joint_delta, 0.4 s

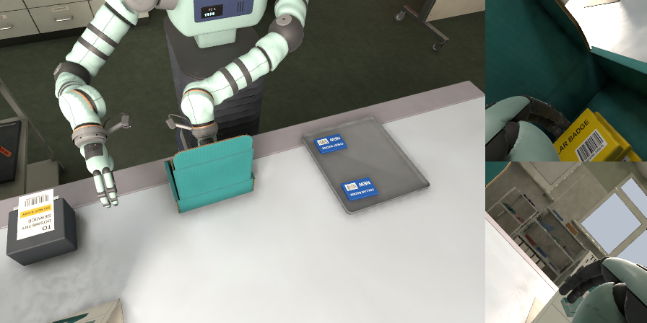R joints 25 53 7 105 53 -59 34, 610 -413 949, 53 0 -85, 85 0 53, 43, tips 13 12 104, 18 67 105, 3 68 105. L joints 100 -5 -89 53 77 -83 114, 539 -189 821, 0 1 -100, -100 0 0, 57, tips 12 -3 104, 18 -73 105, 3 -74 105. Torso joints 194. Base. Camera 1017 -295 1541, -55 23 -81, 35 94 3

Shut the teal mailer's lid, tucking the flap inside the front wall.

R500500500500500500500501t500500500i500500500m500500500 L500500500500500500500510t500504500i500494500m500495500 B500500500
